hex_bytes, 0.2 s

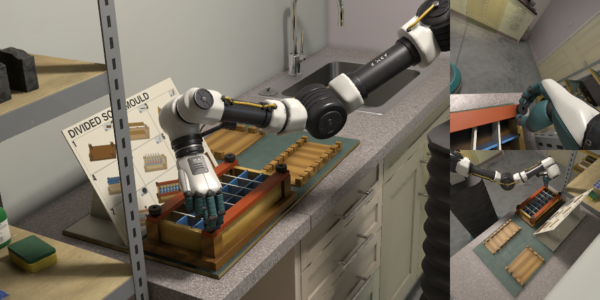R -70 701 1290, -1 100 0, 37 0 -93, 22, tips 16 26 125, 24 63 126, 7 62 126, -10 40 66, -22 39 60. Base. Camera 815, -2 39 92, 100 6 0

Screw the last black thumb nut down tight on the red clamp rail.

8057FE7FD800800800EEF80D8577EA8028167F78018177EF80080080080B8007F2800800800
